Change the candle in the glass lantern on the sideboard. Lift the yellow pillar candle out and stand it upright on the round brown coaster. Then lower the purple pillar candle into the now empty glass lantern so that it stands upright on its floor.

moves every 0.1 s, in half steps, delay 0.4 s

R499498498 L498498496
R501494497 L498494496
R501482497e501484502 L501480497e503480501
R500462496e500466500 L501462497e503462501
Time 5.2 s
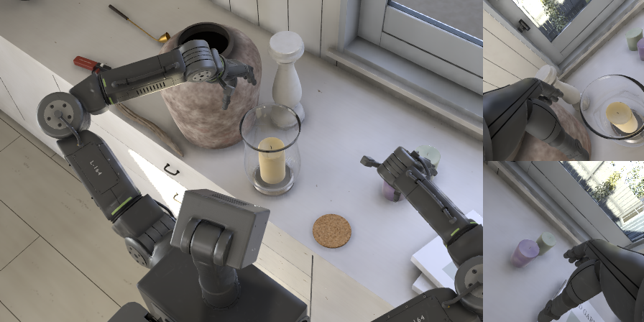C554 R571792442500600500564500576080t513490603i518589604m503590605r489590602l476588586e582739352 L476765491500600500435500424081t513510603i518411604m503410605r489410602l476412586e390729447

R498444496e500448500 L501444497e504446500
R498434496e498442501 L498434496e504440498
R498434496e498442501 L498434496e504440498
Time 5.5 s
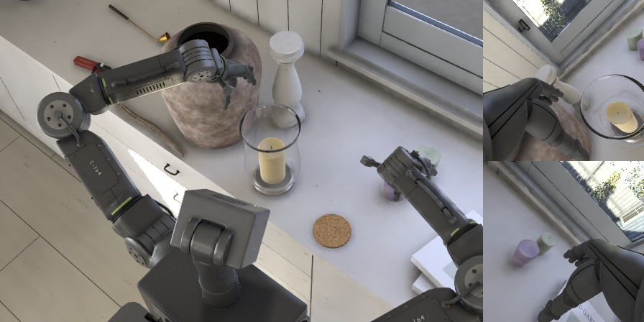C554 R571792442500600500564500576080t513490603i518589604m503590605r489590602l476588586e582739352 L476765491500600500435500424081t513510603i518411604m503410605r489410602l476412586e390729447

R501440497e501446502 L498440496e503442501
R501442497e501444502 L501440497e503442501
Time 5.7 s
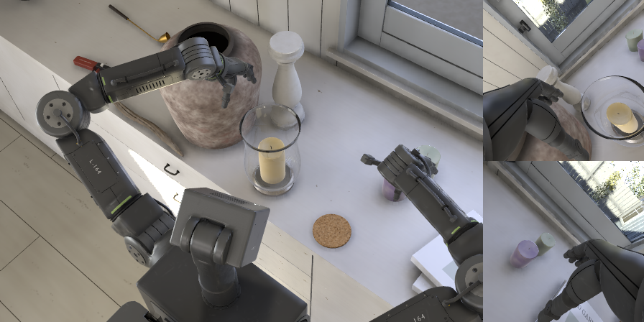C554 R571790442500600500564500576080t513490603i518589604m503590605r489590602l476588586e582737352 L476763491500600500435500424081t513510603i518411604m503410605r489410602l476412586e391727447

R501446497e501446502 L501444497e503442503
R499456498e502448504 L501454497e502446504
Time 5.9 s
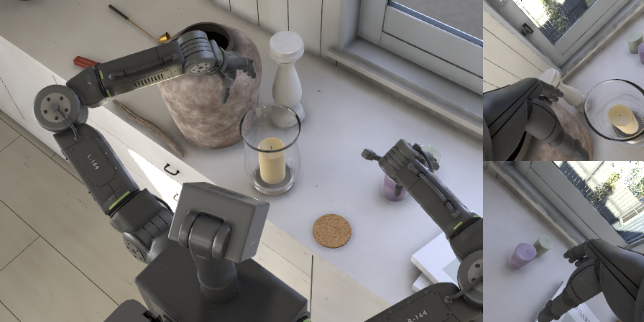C554 R571785442500600500564500576080t513490603i518589604m503590605r489590602l476588586e581732352 L476758491500600500435500424081t513510603i518411604m503410605r489410602l476412586e391722447

R499472498
hold
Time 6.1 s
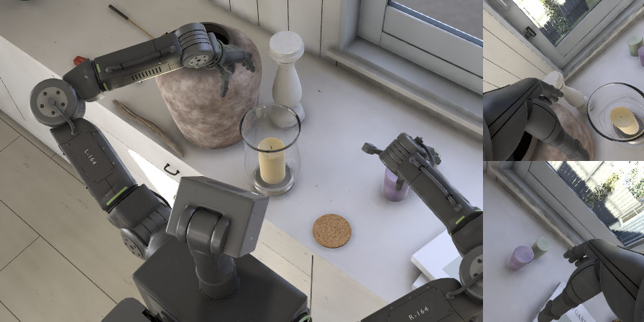C554 R571780442500600500564500576080t513490603i518589604m503590605r489590602l476588586e581728352 L476753491500600500435500424081t513510603i518411604m503410605r489410602l476412586e391718446

hold
hold
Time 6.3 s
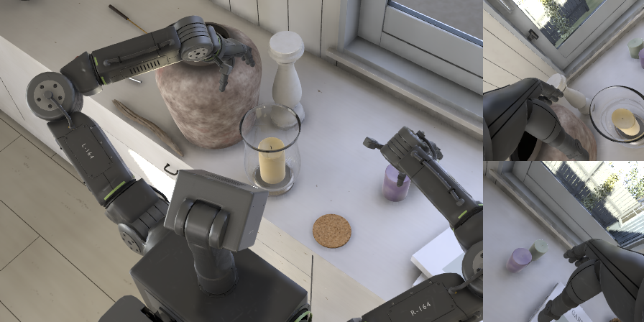C554 R571776442500600500565500576080t513490603i518589604m503590605r489590602l476588586e581723352 L476748491500600500435500424081t513510603i518411604m503410605r489410602l476412586e391713447

hold
hold
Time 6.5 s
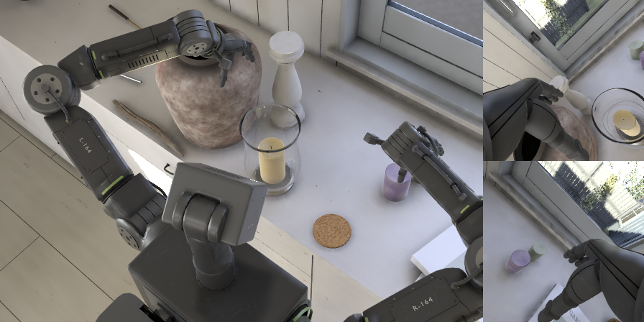C554 R571773442500600500564500576080t513490603i518589604m503590605r489590602l476588586e582720352 L476745491500600500435500424081t513510603i518411604m503410605r489410602l476412586e391709447

hold
L495498498
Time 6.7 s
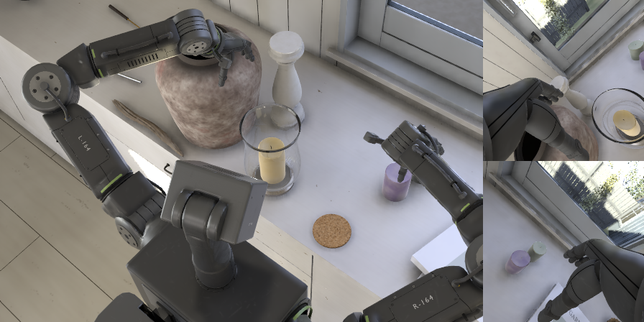C554 R571773442500600500564500576080t513490603i518589604m503590605r489590602l476588586e582719352 L476745491500600500435500424081t513510603i518411604m503410605r489410602l476412586e391709447

L487498501501498497500
L474498505501496497500e482510493
L460498508500492496500e473516488
L446500512500490494500e464522483
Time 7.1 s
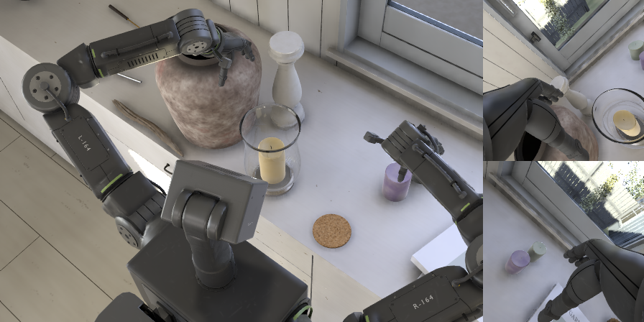C554 R571773442500600500564500576080t513490603i518589604m503590605r489590602l476588586e582719352 L476745491500600500435500424081t513510603i518411604m503410605r489410602l476412586e390709447

L438504513498490490500e455538482
L436510512497490488500e451548482
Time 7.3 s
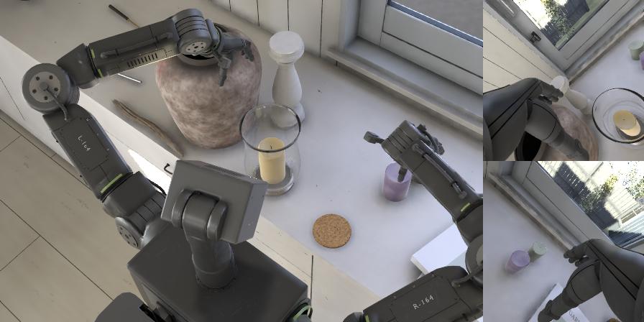C554 R571773442500600500564500576080t513490603i518589604m503590605r489590602l476588586e582719352 L476745491500600500436500424081t513510603i518411604m503410605r489410602l476412586e390709447

L439518509495492487500e450560484
L447526503494496485500e454570489
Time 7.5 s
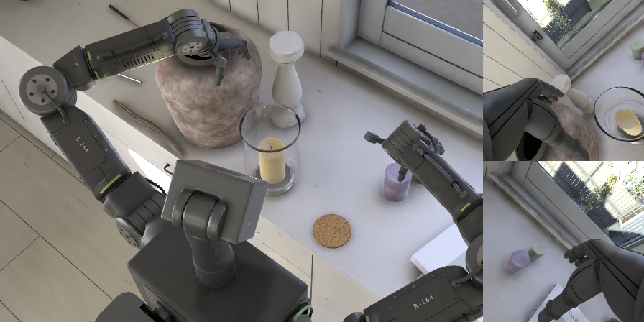C554 R571773442500600500564500576080t513490603i518589604m503590605r489590602l476588586e582719352 L473745492501600500437501423081t513510603i518411604m503410605r489410602l476412586e388711446

L460534497494502485500e461578495
L478540490493508483500e471586504
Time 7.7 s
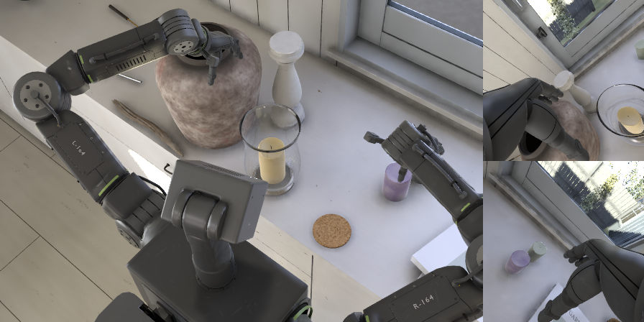C554 R571772442500600500564500576080t513490603i518589604m503590605r489590602l476588586e582719352 L469745493504600500439502421081t513510603i518411604m503410605r489410602l476412586e384713444

L501542482492512486500e485588515
L527540476494520485500e502590530
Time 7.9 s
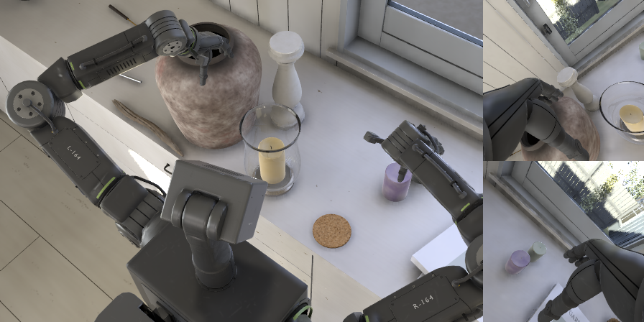C554 R571772442500600500564500576080t513490603i518589604m503590605r489590602l476588586e582719352 L464747495508600499441503419081t513510603i518411604m503410605r489410602l476412586e380718443

L550536468495526489500e515584541
L569528462499532492500e532576550
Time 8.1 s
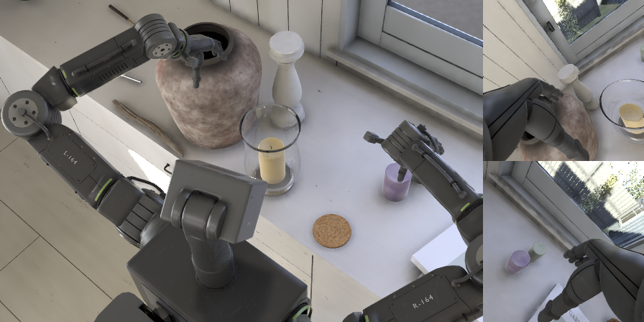C554 R571772442500600500564500576080t513490603i518589604m503590605r489590602l476588586e582719352 L460749495512599497442504419081t513510603i518411604m503410605r489410602l476412586e376724442

L581518455502536495500e543564556
L587510448507538497500e556554561
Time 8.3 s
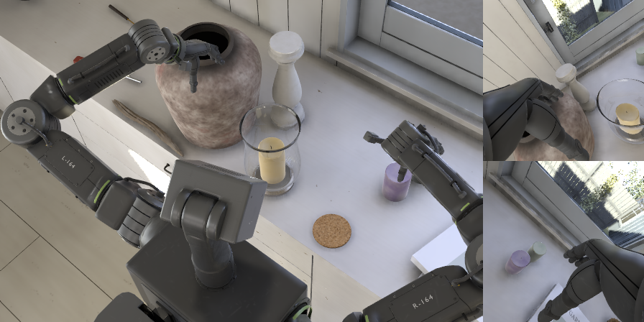C554 R571772442500600500564500576080t513490603i518589604m503590605r489590602l476588586e582719352 L459752494517598494440506420081t513510603i518411604m503410605r489410602l476412586e374731442

R500498496e499496503 L588500446512540502500e556528556
Re500502500 L585494444515538505500e559508551
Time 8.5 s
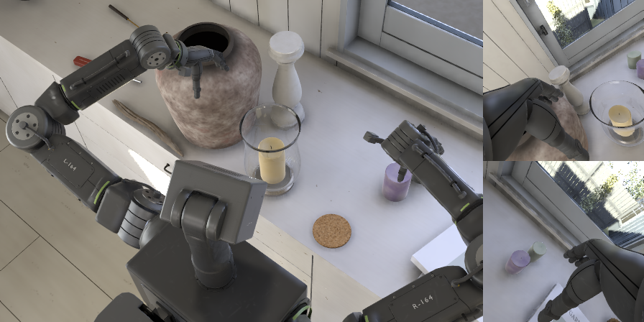C554 R571772442500600500564500576080t513490603i518589604m503590605r489590602l476588586e582719352 L462756492520598492435507424081t513510603i518411604m503410605r489410602l476412586e375738445

L579488445518538507500e561488546
L572484445521536509500e557478541
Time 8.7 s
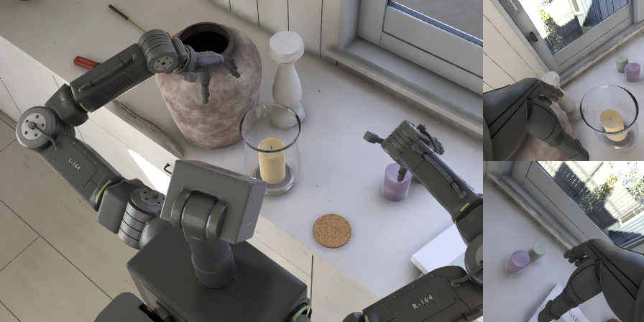C554 R571773442500600500564500576080t513490603i518589604m503590605r489590602l476588586e582719352 L468758489521597490429508430081t513510603i518411604m503410605r489410602l476412586e378743449

L560484453520530511500e552472535
L546486461517524510500e541470526
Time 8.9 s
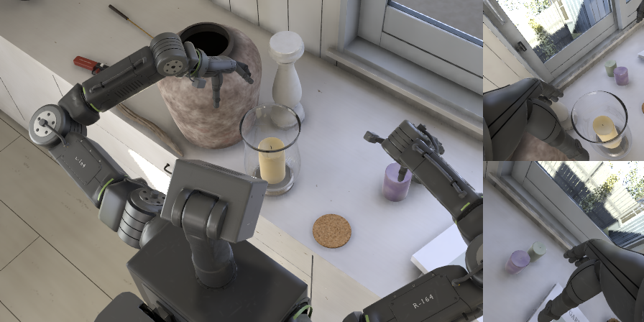C554 R571772442500600500565500576080t513490603i518589604m503590605r489590602l476588586e582719352 L475758485520597490422510438081t513510603i518411604m503410605r489410602l476412586e382747454

L534488468515518509500e535474520
L522490475514514507500e525478513
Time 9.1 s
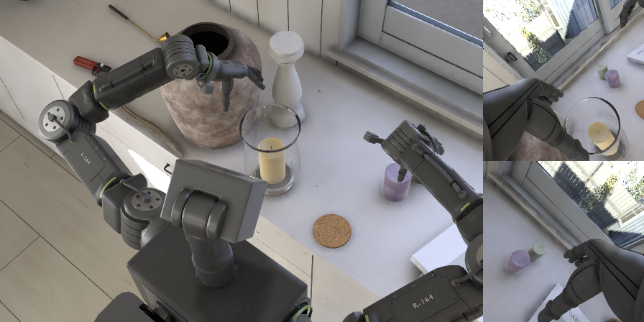C554 R571773442500600500564500576080t513490603i518589604m503590605r489590602l476588586e582719352 L481758482518598492416511447081t513510603i518411604m503410605r489410602l476412586e386747457

L515492483
hold
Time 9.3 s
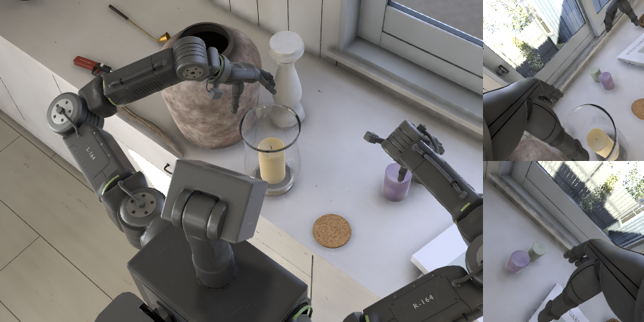C554 R571772442500600500564500576080t513490603i518589604m503590605r489590602l476588586e582719352 L486757478514599496411511456081t513510603i518411604m503410605r489410602l476412586e390745460

hold
hold
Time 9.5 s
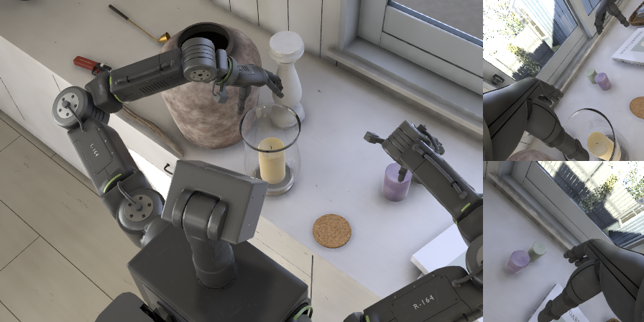C554 R571772442500600500564500576080t513490603i518589604m503590605r489590602l476588586e582719352 L490756475511599500408510461081t513510603i518411604m503410605r489410602l476412586e393742462

hold
hold
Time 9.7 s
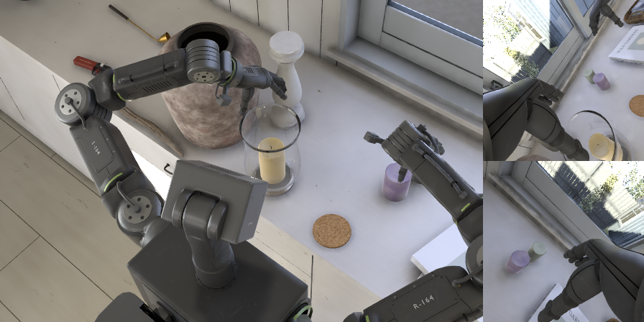C554 R571772442500600500564500576080t513490603i518589604m503590605r489590602l476588586e582719352 L491756474510600503407510464081t513510603i518411604m503410605r489410602l476412586e395741463

hold
L500498494
